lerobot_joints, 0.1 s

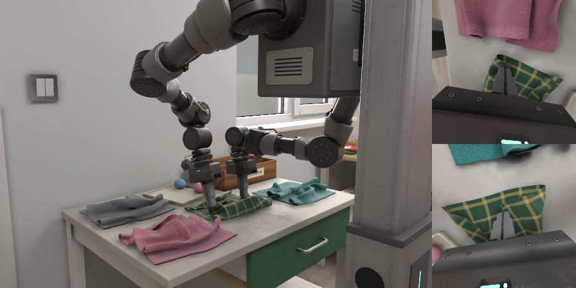R joints 13 -7 -16 86 -2 -109 -73, 449 -118 35, -15 -1 -99, -99 -3 15, 2. L joints 73 5 -116 79 -64 5 76, 408 73 52, -30 -1 -95, 95 2 -30, 3. Torso joints 867. Base. Camera -420 796 410, 74 -66 -15, -67 -74 0
{"right_j1.pos": 13.0, "right_j2.pos": -6.6, "right_j3.pos": -15.9, "right_j4.pos": 86.4, "right_j5.pos": -1.6, "right_j6.pos": -108.8, "right_j7.pos": -72.9, "right_grip.pos": 2, "left_j1.pos": 72.7, "left_j2.pos": 5.1, "left_j3.pos": -116.0, "left_j4.pos": 79.0, "left_j5.pos": -64.0, "left_j6.pos": 5.1, "left_j7.pos": 76.5, "left_grip.pos": 3, "t1.pos": 867.2, "forward.pos": 0.0, "left.pos": 0.0, "turn_left.pos": 0.0}

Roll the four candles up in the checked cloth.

{"right_j1.pos": 13.3, "right_j2.pos": -6.8, "right_j3.pos": -15.7, "right_j4.pos": 85.1, "right_j5.pos": -1.6, "right_j6.pos": -108.4, "right_j7.pos": -73.0, "right_grip.pos": 4, "left_j1.pos": 72.6, "left_j2.pos": 5.0, "left_j3.pos": -116.1, "left_j4.pos": 78.5, "left_j5.pos": -64.0, "left_j6.pos": 5.4, "left_j7.pos": 76.3, "left_grip.pos": 5, "t1.pos": 867.2, "forward.pos": 0.0, "left.pos": 0.0, "turn_left.pos": 0.0}
